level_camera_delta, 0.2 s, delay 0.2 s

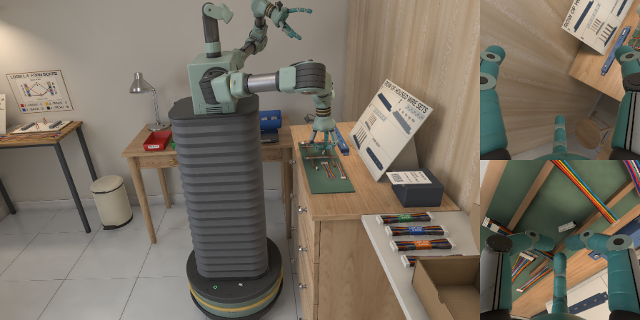R 306 602 1254, 6 100 -2, 99 -5 13, 17, tips 0 -17 132, 14 8 133, -14 8 133. L 267 159 1646, 75 49 -44, -61 25 -75, 142, tips 0 82 147, 71 -41 147, -71 -41 147. Base. Camera 1588, -4 45 89, 100 9 0

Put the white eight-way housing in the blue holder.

R454500394502489506501t500500500i500500500m501499500 L500500499 B500500500
